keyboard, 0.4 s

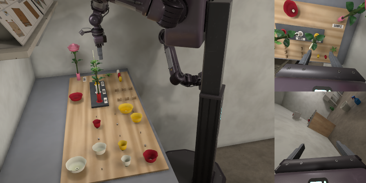R 489 719 1476, 97 18 17, -3 79 -61, 110. L -234 483 1393, 0 100 0, -23 0 97, 60. Base. Camera 1552, -2 46 89, 100 4 0

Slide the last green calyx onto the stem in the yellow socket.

R> w1 L> d14 f50 w63 q4
